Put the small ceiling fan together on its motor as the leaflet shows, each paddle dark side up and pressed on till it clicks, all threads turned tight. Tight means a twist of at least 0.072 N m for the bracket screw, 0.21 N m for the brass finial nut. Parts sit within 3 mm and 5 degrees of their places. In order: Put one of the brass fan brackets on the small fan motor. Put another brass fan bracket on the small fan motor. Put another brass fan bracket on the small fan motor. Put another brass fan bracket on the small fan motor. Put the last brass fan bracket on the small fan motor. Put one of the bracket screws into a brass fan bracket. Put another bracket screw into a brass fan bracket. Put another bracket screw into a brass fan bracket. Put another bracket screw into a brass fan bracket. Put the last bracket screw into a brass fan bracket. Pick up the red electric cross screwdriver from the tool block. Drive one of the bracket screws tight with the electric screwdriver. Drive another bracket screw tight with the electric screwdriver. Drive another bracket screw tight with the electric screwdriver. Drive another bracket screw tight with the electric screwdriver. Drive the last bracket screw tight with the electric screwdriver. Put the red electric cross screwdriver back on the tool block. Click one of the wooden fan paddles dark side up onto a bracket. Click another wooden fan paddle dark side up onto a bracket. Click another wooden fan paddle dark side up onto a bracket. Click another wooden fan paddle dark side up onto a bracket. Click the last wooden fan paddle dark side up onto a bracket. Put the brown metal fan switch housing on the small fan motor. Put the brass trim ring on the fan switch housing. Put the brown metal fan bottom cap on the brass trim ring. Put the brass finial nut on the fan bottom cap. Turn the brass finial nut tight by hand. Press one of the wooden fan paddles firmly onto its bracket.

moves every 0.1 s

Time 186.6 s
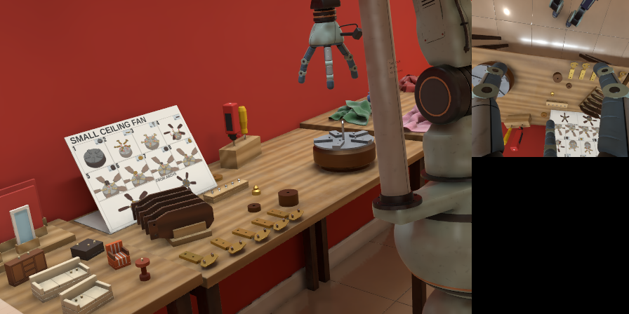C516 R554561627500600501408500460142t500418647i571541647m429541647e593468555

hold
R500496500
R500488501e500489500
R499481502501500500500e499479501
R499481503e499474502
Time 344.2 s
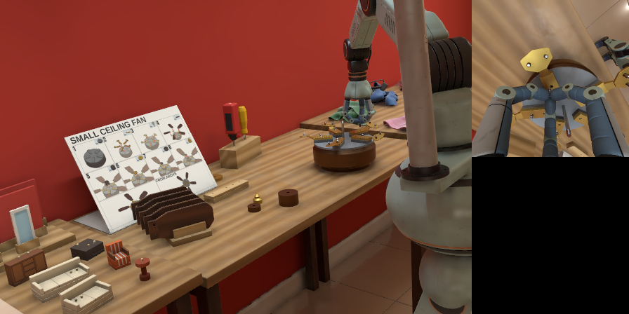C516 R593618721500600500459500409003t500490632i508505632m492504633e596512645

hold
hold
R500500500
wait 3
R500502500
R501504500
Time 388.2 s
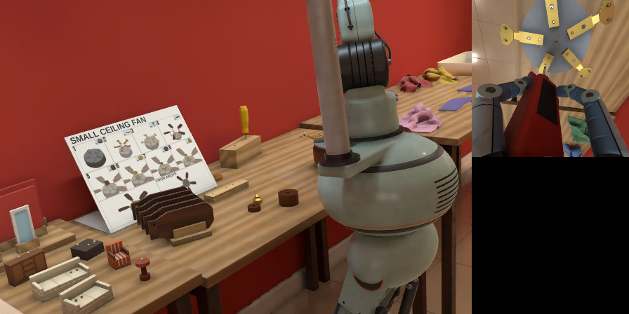C516 R590590723502600504456498590030t500461645i510512644m491511642e573476652

R501505500499501501500
hold
R500505499
hold
R500499501500500500500
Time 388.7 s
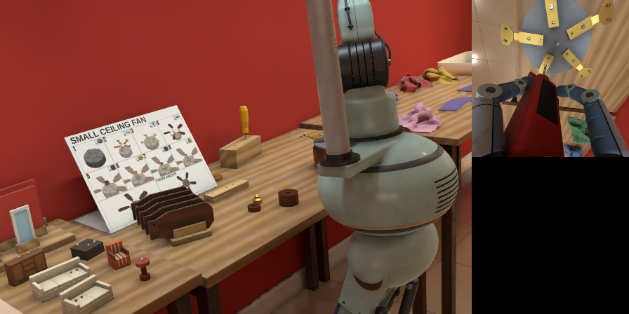C516 R590590723502600503457498590030t500461645i511512644m492511642e573477652

hold
hold
hold
hold
R500499499499500500500
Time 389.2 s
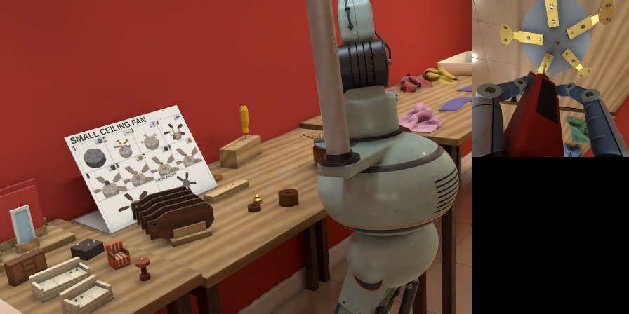C516 R590590723502600504456498590030t500460645i512511644m492511642e573477652

R500497499500498500500
R500493498500497500500
R500489495499497500500
R499488487499500500500
R497490477499502500500
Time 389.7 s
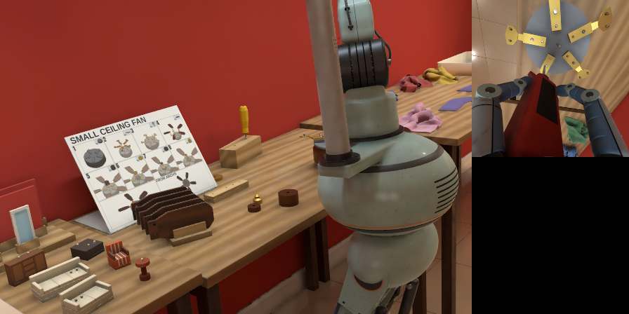C516 R590587721501600503453498588030t500460645i511511644m492511642e573474649

R496493466499505500500
R496496461498507500500
R497498465498507500500
R498499473499505500500
R499499486499503500500
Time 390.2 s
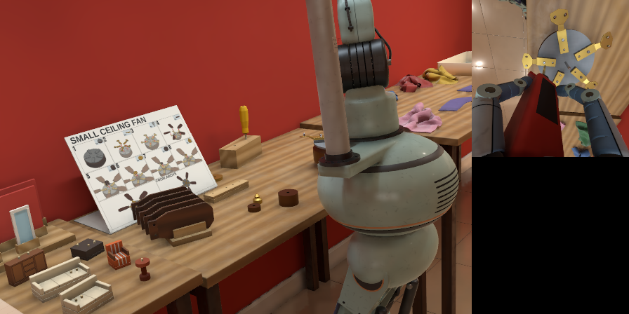C516 R588585703501600502462499593030t500460645i511511644m492511642e571467637

hold
R500499500
hold
hold
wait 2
R500501500501500499500
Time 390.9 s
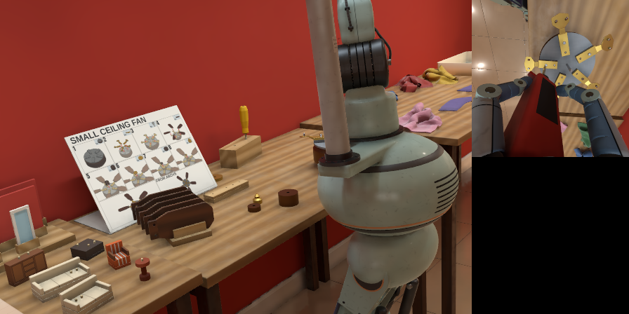C516 R588585702501600501463500593030t500460645i511511644m492511642e571466636

R499502499502500498500
R499503499502500498500
R499503500502500499500
R499504500
R500503500
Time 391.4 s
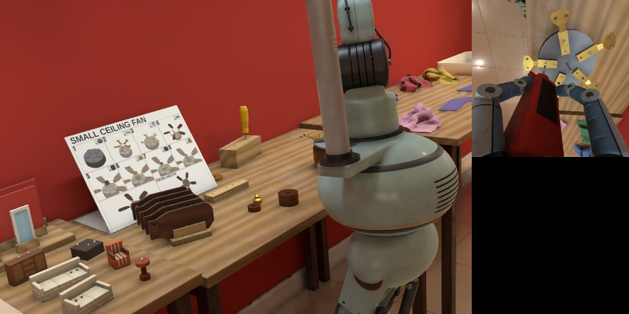C516 R587587702503600504463497593030t500460645i511511644m492511642e570466636

R500503500
R500503500
R500502499
hold
R500499500
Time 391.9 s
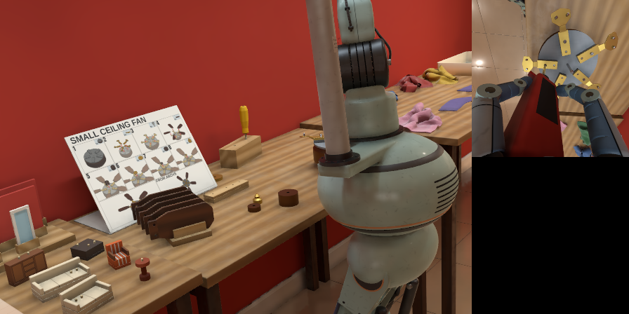C516 R588589702503600504463497593030t500460645i511511644m492511642e570467637

hold
hold
R500501500
R500503500
R500505500
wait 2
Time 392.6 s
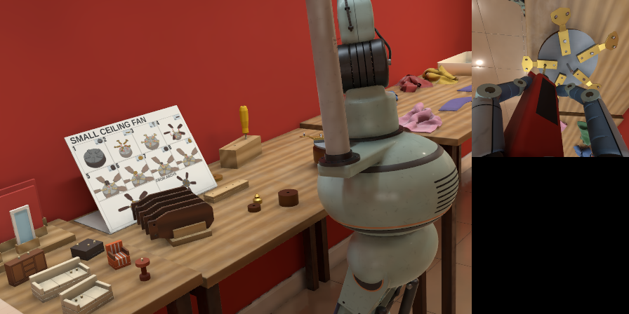C516 R587589702504600504463497593030t500460645i511511644m492511642e571467637

hold
hold
hold
R500504499500501500500
hold
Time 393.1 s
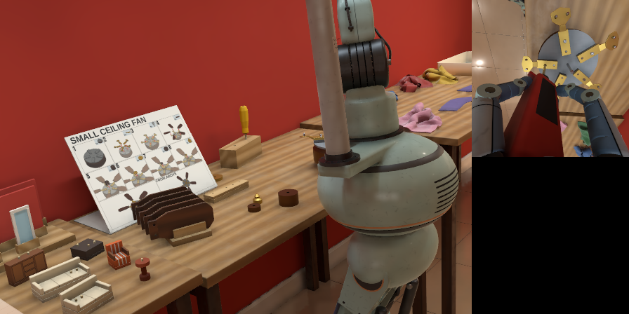C516 R588589702504600504464497593030t500460645i511511644m492511642e571467637

hold
hold
R501504500
hold
R500504500t500544478i477469472m507471486
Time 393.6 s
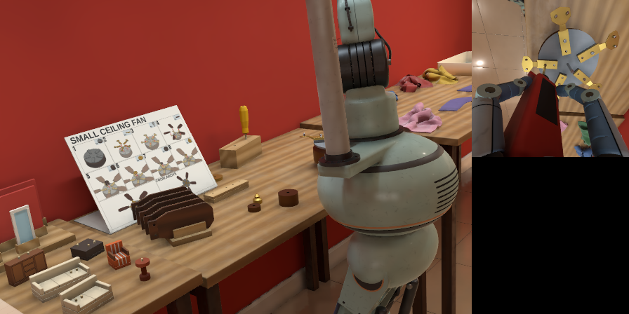C516 R588589702504600504464497593030t500460645i511511644m492511642e571467638

hold
R500504499
hold
R500505500500501500500
hold
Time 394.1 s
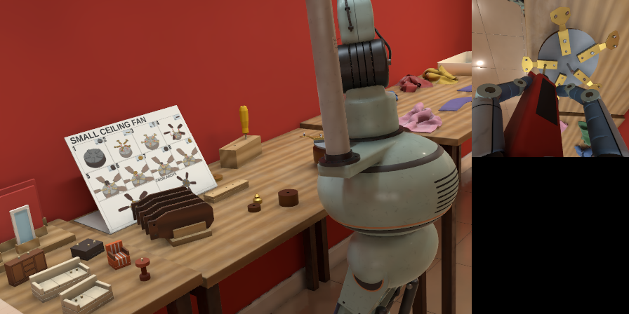C516 R588590702504600504464497593030t500460645i511511644m491511642e571467638

R500504499
hold
hold
hold
R500504500
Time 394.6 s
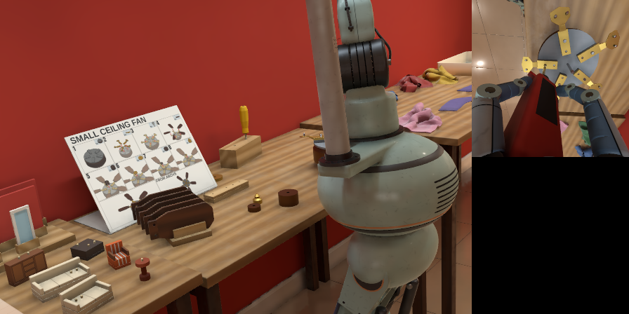C516 R588590702504600504465497594030t500460645i511511644m491511642e571467638

hold
R500504500500501500500
hold
R501504499
hold
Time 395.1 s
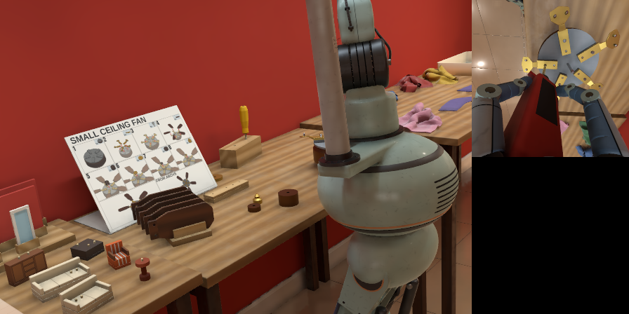C516 R588590702504600504465497594030t500460645i511511644m491511642e571467638

R500504500
hold
hold
R500505499
R500504499500501500500
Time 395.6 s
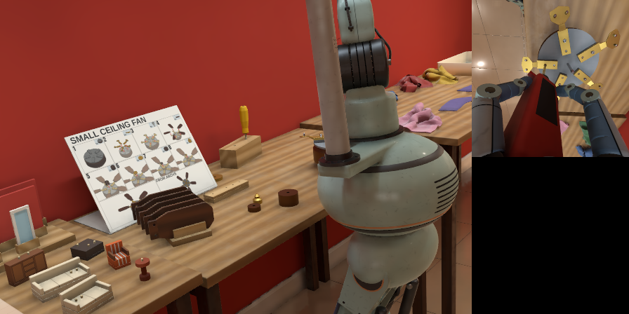C516 R588590702504600504465497594030t500460645i511511644m491511642e571467638

hold
R500504500
hold
R500505500
hold
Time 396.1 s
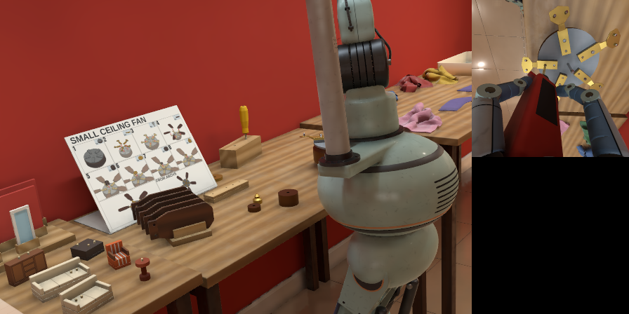C516 R588590702504600504466497594030t500460645i511511644m491511642e571467638

R500504499
hold
R501504500500501500500
R500499500500500500500
hold
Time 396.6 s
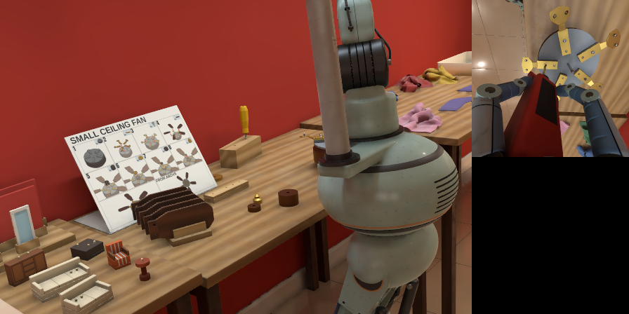C516 R587590702504600504466497594030t500460645i511511644m491511642e570467638

hold
hold
hold
R500498500500499500500
R500496500500498500500
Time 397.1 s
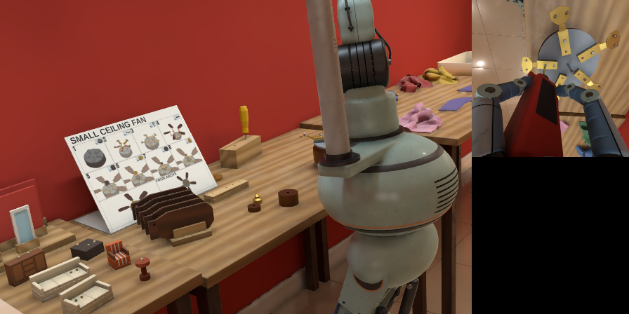C516 R587590702504600504464497593030t500460645i511511644m491510642e571467638

R498491500500497500500
R495485499500495500500
R485483496500494500500
R475483495499494500500
R466488493499494500500
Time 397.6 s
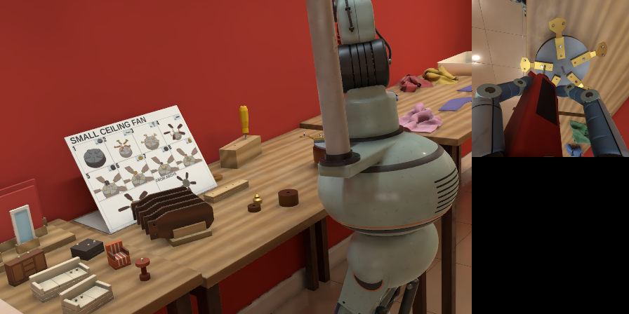C516 R581583701503600505456497590030t500460645i510511644m491510642e568464632

R461496492499494500500
R466503491499495500500
R475507493499496500500
R487505496
hold
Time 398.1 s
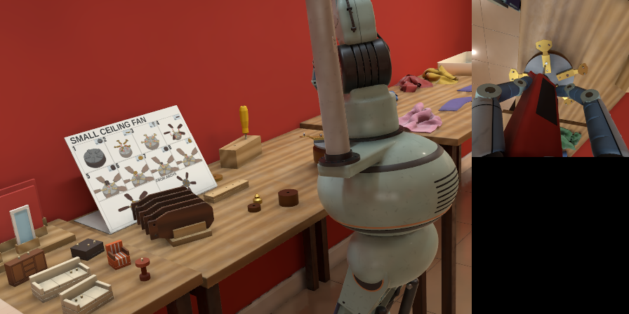C516 R566584697503600504449499586030t500460645i510511644m491510642e563464630

hold
hold
hold
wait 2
R500501500501499500500
R500504500501498500500
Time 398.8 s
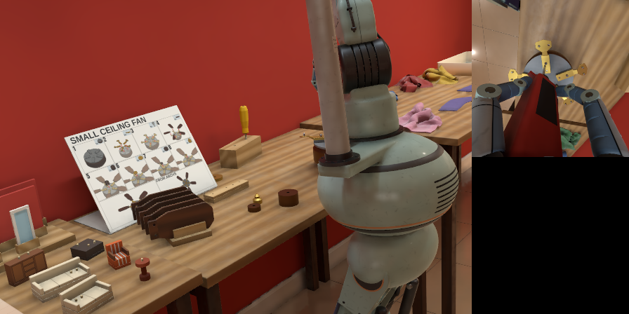C516 R566585697503600504448498586030t500460645i510511644m491510642e563464630

R500504500501498500500
R500504500501498500500
R500504499
R500504499
R500503500
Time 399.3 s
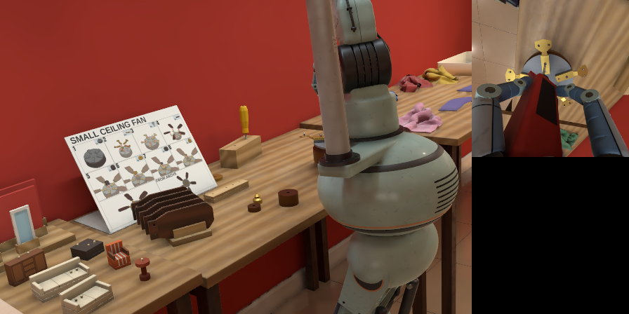C516 R566588697503600506446497584030t500460645i510511644m491510642e563464631

R500503500
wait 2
Ri479469473m509472485
hold
R500500500
R500501500
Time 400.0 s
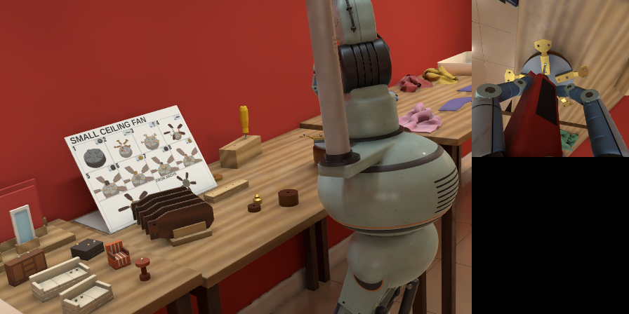C516 R566589697503600505446497584030t500460645i510511644m491510642e563465632

R500503500
R500504501
R500505501
hold
R500504500
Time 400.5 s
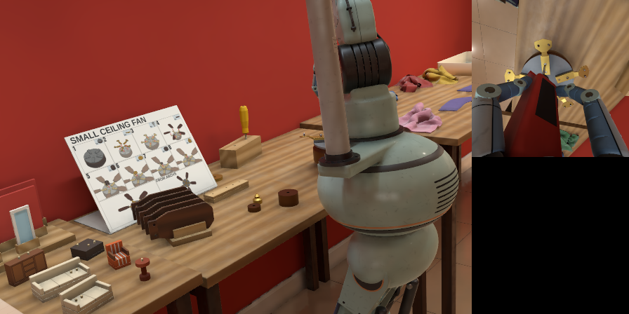C516 R566589697503600505446497584030t500460645i510511644m491510642e563465632

R500504500500501500500
hold
hold
hold
R500504500
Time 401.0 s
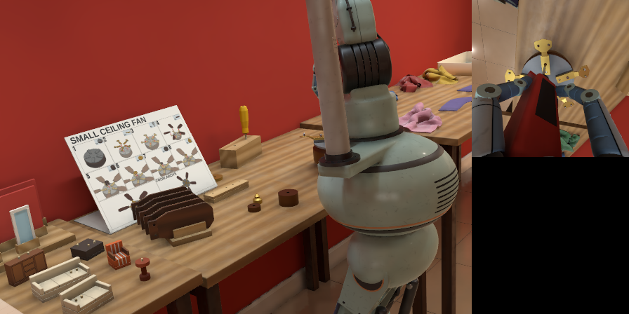C516 R566589697503600505447498585030t500460645i510511644m491510642e562465633

hold
R500505500
hold
R500504499
hold
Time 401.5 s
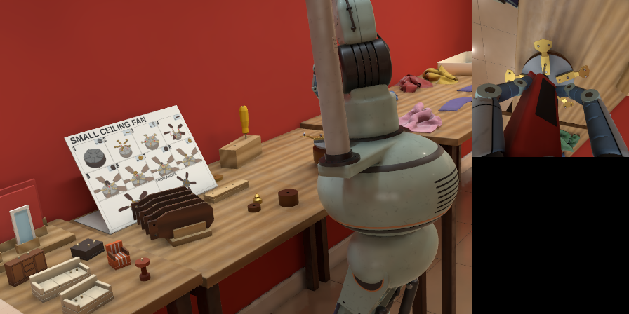C516 R566589697503600505447498585030t500460645i510511644m491510642e562465633

R500504500
hold
R500504500500501500500
R500505500
hold
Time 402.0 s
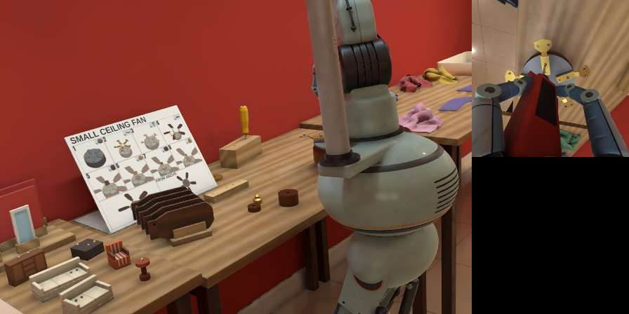C516 R566590697504600505448498585030t500460645i510511644m491510642e562465633

hold
hold
hold
hold
R500504500501501501500
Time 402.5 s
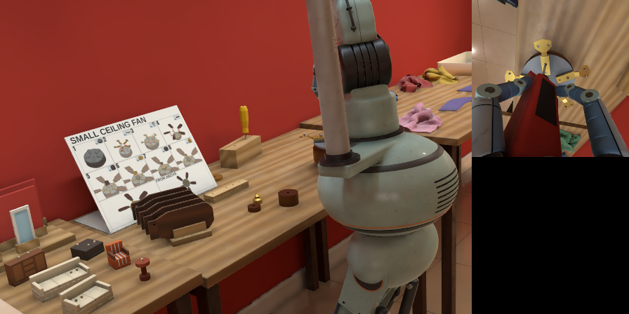C516 R566590697504600505448498585030t500460645i510511644m491510642e562465633

hold
hold
R500504500
hold
R500504500
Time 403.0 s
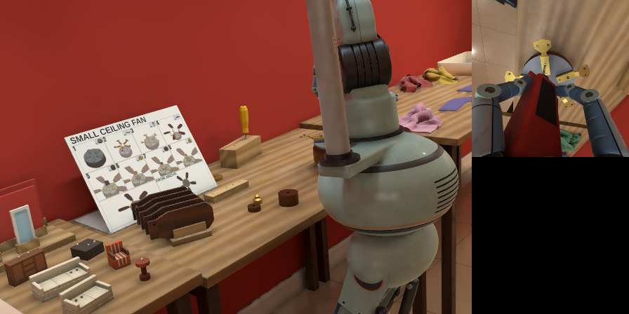C516 R566590697503600505448497586030t500460645i510511644m491510642e563465633

R500505500
hold
R500504500
hold
R500504500500501500500
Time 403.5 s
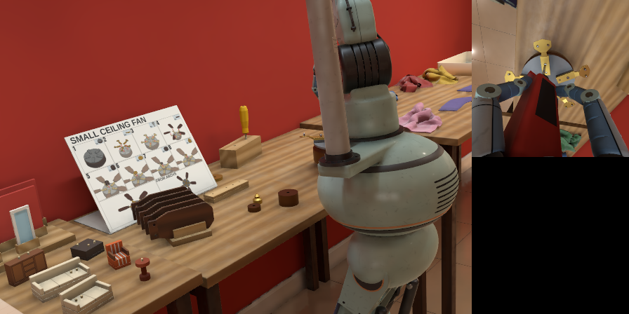C516 R566590697503600505449497586030t500460645i510511644m491510642e563465633

hold
R500505500
hold
R500504500
hold
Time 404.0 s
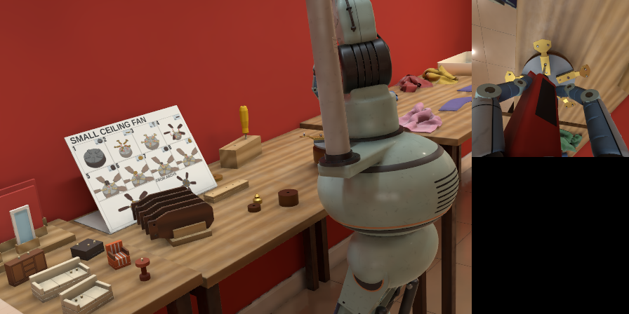C516 R566590697504600505449498586030t500460645i510511644m491510642e562465633

hold
R500504500
hold
R500499500500500500500
hold
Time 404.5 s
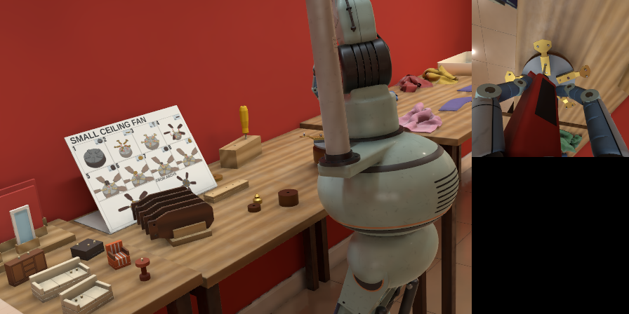C516 R566590697504600505449498586030t500460645i510511644m491510642e562465633

hold
hold
hold
R500499500500499500500
R500497500500497500500
R500493500500497500500
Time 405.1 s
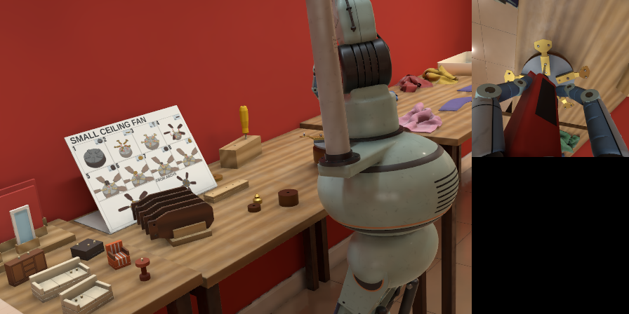C516 R566590697503600505447498584030t500460645i510511644m491510642e562465633

R499488500500497500500
R498484501500496500500
R497482506500497500500
R492483515500498500500
R487486524500498500500
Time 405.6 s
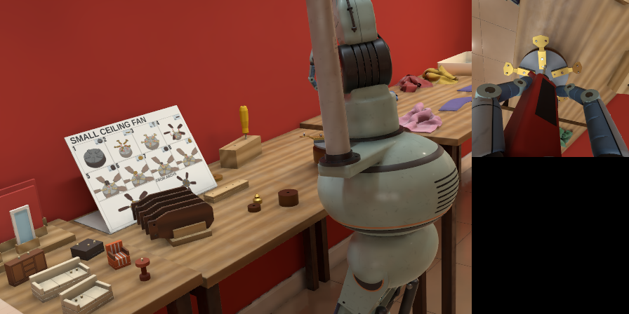C516 R563581702503600505442497581030t500460645i510511644m491510642e562464630

R482494531500498499500
R480503533499498499500
R482509528
R487510520
R494506509501499501500
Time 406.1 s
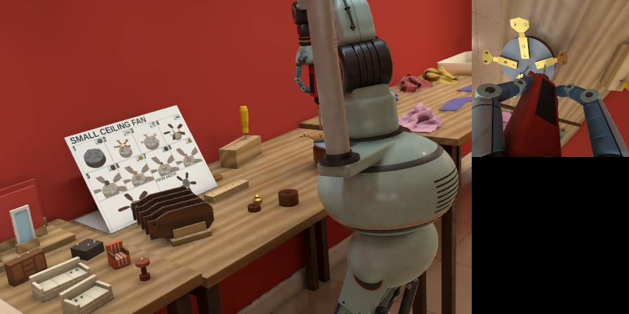C516 R554584716504600504440499580030t500460645i510511644m491510642e558470642

hold
hold
hold
R499500500
hold
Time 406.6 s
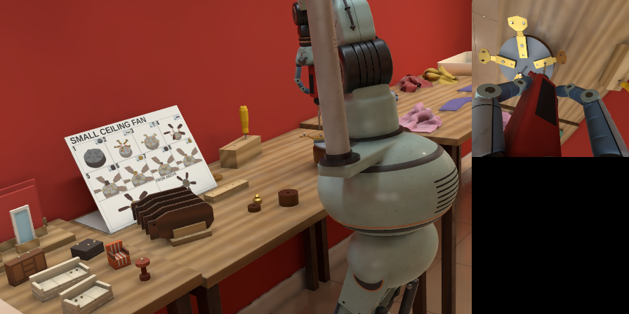C516 R554584716503600505439498579030t500460645i510511644m491510642e559471642

hold
hold
R501501499500500499500
R501503498501500499500
R500504498501500499500
R500504498501499499500
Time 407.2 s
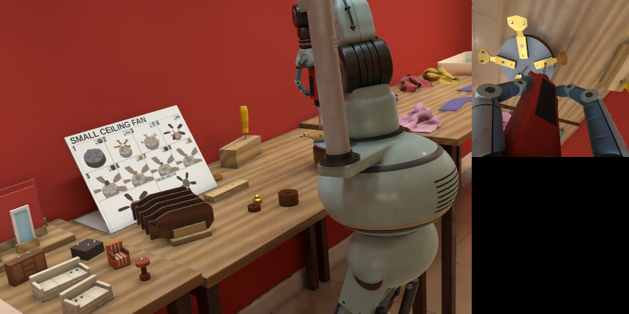C516 R554586715504600506439498579030t500460645i510511644m491510642e558471642

R500504499
R500504499
R500504500
R500503500
R500501500
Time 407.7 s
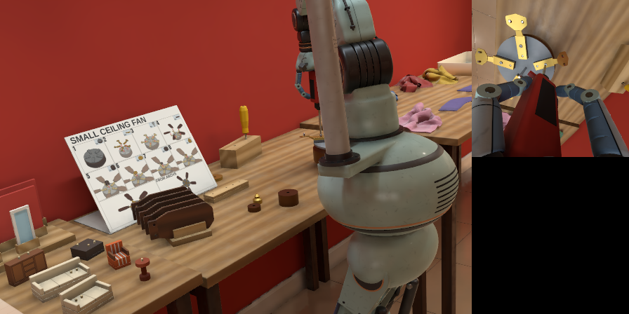C516 R554589715504600506439498579030t500460645i510511644m491510642e558471643

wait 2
R500500500
R500502500
R500504500500501500500
R500505500
hold
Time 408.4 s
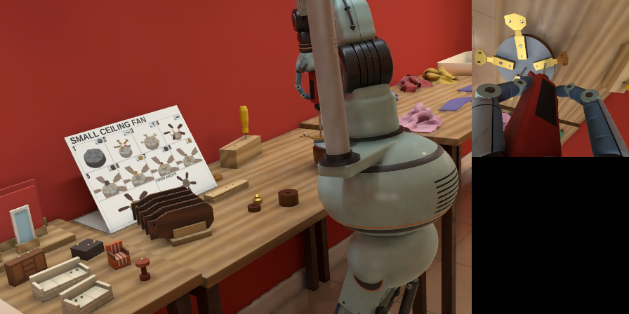C516 R554589715504600507439497579030t500460645i510511644m491510642e558472644

hold
hold
hold
hold
hold
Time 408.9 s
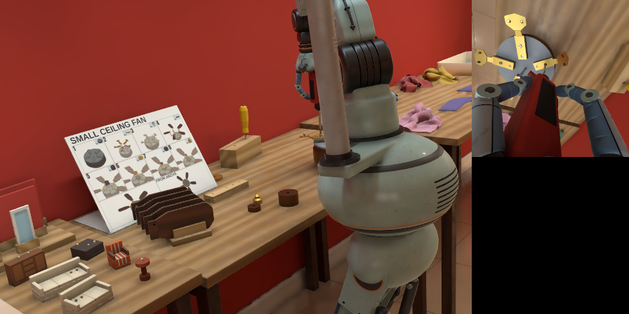C516 R554589715504600506439498579030t500460645i510511644m491510642e558472644

R501505500500501500500
hold
hold
R500504499
hold
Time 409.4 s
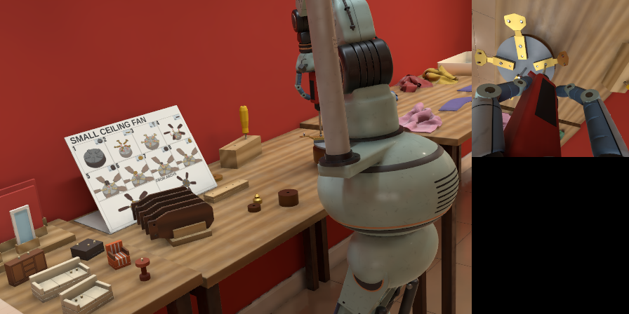C516 R554589715504600506440498580030t500460645i510511644m491510642e558472644

hold
R500505500
hold
R501504500500501500500
hold
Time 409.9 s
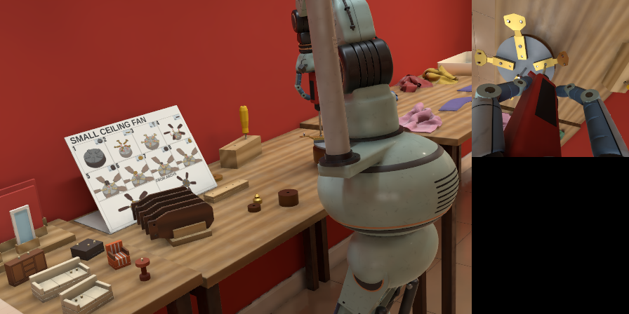C516 R554590715505600507440498580030t500460645i510511644m491510642e558472644

R500505499
hold
hold
hold
hold
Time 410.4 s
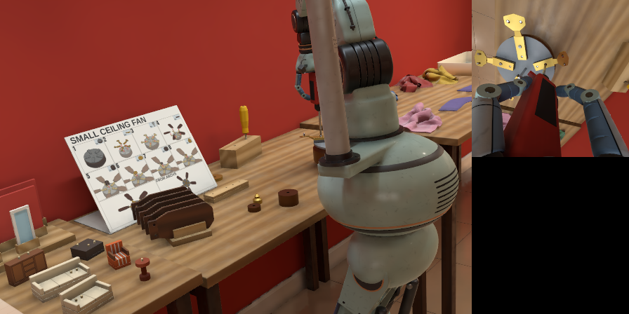C516 R554590715505600507440497580030t500460645i510511644m491510642e558472644

hold
hold
hold
R501505500500501500500
hold
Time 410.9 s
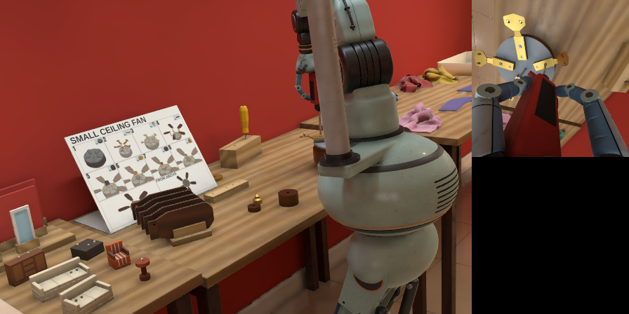C516 R554590715505600507441497581030t500460645i510511644m491510642e558472644

hold
hold
R500504500
hold
R500505500
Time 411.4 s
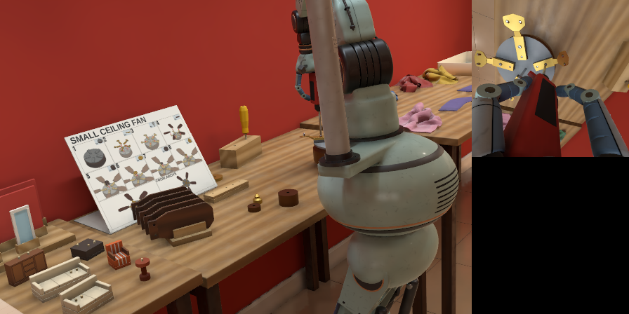C516 R554590715505600507441497581030t500460645i510511644m491510642e558472644

R500505500500501500500
hold
hold
hold
hold
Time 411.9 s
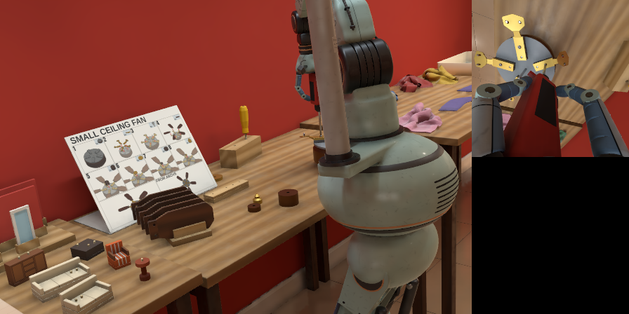C516 R554590715505600507442497581030t500460645i510511644m491510642e558472644

hold
R501504500
R500499500
hold
hold
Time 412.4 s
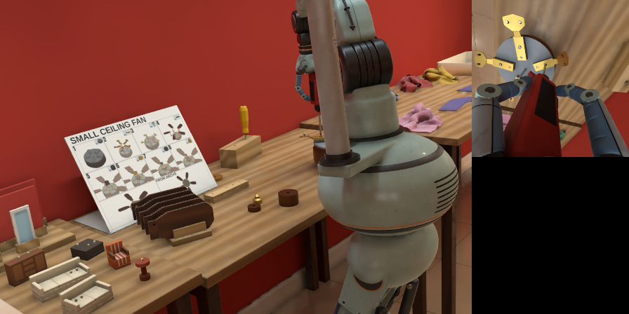C516 R554590715505600506441497581030t500460645i511511644m491510642e558472644

hold
hold
hold
R500499500500499500500
R500497500500498500500
R500493500500497500500
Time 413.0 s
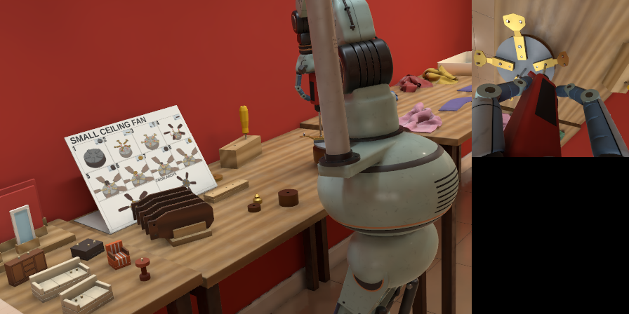C516 R554590715504600507440497580030t500460645i510511644m491510642e558472644

R500488500500496500500
R502483501
R505481505
R511483514500504500500
R517487524499508500500
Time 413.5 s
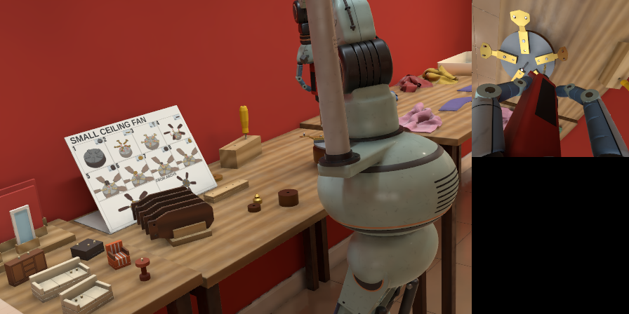C516 R556582718504600507439497579030t500460645i510511644m491510642e559470642

R523496530499510500500
R526505531499511499500
R522510525500510499500i480469474m510472485
R516511517500507500500
R508506508
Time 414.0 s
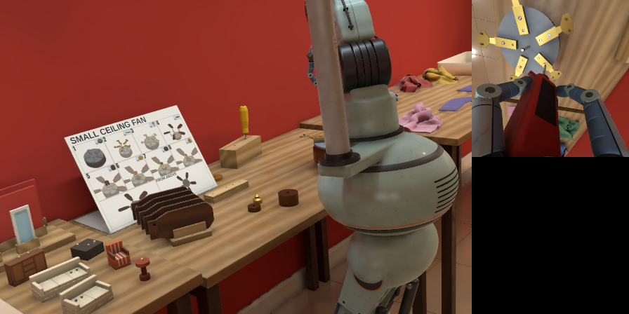C516 R568584732505600504454499589030t500460645i510511644m491510642e564478654

hold
R500499499
hold
hold
hold
hold
